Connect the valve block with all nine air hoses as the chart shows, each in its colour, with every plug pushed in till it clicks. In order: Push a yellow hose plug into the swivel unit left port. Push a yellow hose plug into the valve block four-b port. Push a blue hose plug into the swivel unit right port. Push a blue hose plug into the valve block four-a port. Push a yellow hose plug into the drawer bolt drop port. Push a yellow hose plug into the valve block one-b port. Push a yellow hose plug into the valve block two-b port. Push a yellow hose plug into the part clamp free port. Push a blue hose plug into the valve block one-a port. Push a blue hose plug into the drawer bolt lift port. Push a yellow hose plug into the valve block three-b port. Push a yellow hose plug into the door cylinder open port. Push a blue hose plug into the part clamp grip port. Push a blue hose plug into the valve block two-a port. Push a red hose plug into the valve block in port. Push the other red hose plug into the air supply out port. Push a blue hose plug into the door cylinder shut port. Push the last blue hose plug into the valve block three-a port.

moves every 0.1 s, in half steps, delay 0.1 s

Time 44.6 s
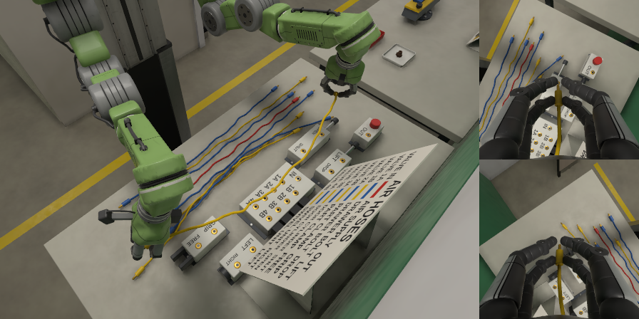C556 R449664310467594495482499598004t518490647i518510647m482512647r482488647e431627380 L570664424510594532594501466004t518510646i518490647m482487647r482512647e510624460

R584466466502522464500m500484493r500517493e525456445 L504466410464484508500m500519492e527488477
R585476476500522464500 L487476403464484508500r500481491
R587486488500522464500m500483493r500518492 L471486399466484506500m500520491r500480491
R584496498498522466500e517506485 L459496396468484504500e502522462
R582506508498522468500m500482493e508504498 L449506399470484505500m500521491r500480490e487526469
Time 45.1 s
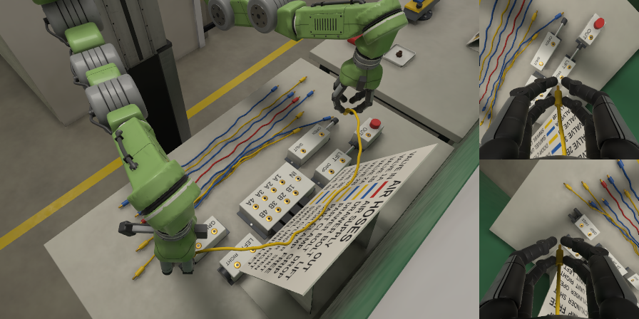C556 R472657302496600501501499600004t518490647i518510647m482512647r482488647e437617366 L569657399501600504598500480004t518510646i518490647m482487647r482511647e518619451

R575516516495520470500m500482492r500519491e506504504 L439514403470484505500e479532473
R569526525495518472500m500481492e504508510 L432524409472484503500r500479490e473552475
R565530531495518474500 L428530413474484501500m500522490
R558540537495516476500r500520491 L424540418476486501500
R552548539495516478500m500480491 L421548424476486501500m500523490
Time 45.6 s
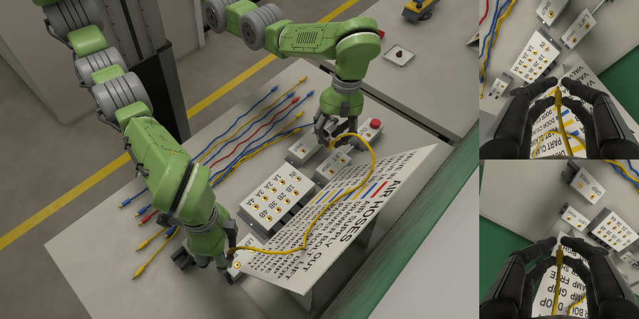C556 R491661306519598497518500598004t518490647i518510647m482512647r482488647e438619370 L553661374499598482600500493004t518510646i518490647m482487647r482511647e513627444

R544554540495514480500 L419558430478486501500m500523489
R536560544495514480500r500521490 L417564438480486501500m500524489r500478490
R530568547495512482500m500479491 L416572446480488499500r500478489
R522576549497512484500m500479490 L418580458482488499500
R512582549497510486500m500478490 L423588470484488499500m500525488
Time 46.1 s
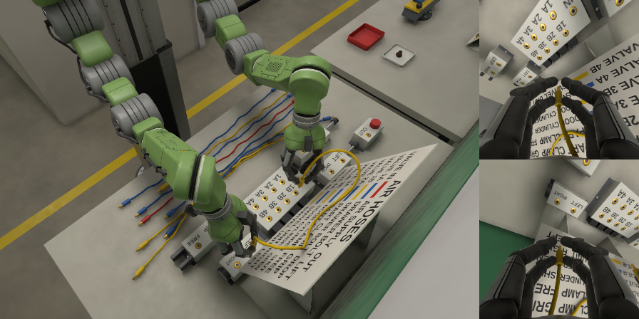C556 R501676316534593489530500596004t518490647i518510647m482512647r482488647e438643380 L534676356502594465600499505004t518510646i518490647m482488647r482511647e501646441

R504590548497510488500r500522490 L429596481486488499500r500477489
R496590544496508492500r500522489 L440594493488490499500
R492578536498504494500m500477489 L454582504492492500500m500526488
R491560526498502496500r500523489 L470562509m500526487r500477488
R491542518 L482542509498498500500r500476488
